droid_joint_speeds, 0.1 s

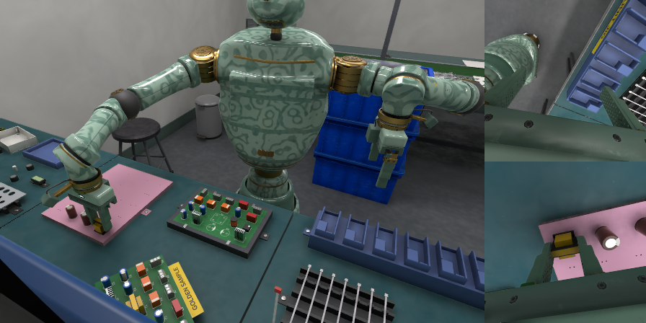R joints 80 40 -67 60 109 -112 67, 609 -365 28, 0 0 -100, -23 -97 0, 35. L joints 97 69 -72 122 144 -130 12, 405 311 171, -1 0 -100, 100 1 -1, 110. Torso joints 285. Base. Camera 1070 102 574, -82 -17 -54, -21 98 2

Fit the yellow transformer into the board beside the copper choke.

[0.16, 0.07, -0.03, 0.22, 0.24, -0.27, 0.30, 0.74, 0.00, 0.00, 0.00, 0.00, 0.00, 0.00, 0.00, 0.00, 0.000, 0.000, 0.000, 0.00]
